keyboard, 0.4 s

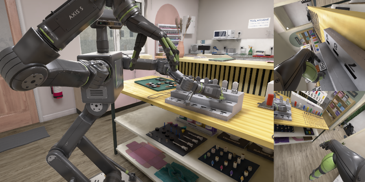R 43 70 486, 0 100 0, 99 0 -10, 96, tips 15 -12 123, 21 106 124, 4 106 125, -13 107 122, -28 104 102. L 473 327 954, 69 41 59, -66 2 75, 24, tips 16 -19 124, 15 -74 126, 7 -44 67, -10 -41 59, -21 -40 53. Base. Camera 421, -1 28 96, 100 2 0

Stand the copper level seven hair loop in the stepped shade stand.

L> a14 r17 s4 k2 q2 l1 x1 thumb -1 -1 0 middle 0 0 3 ring 0 0 2 little 0 0 1
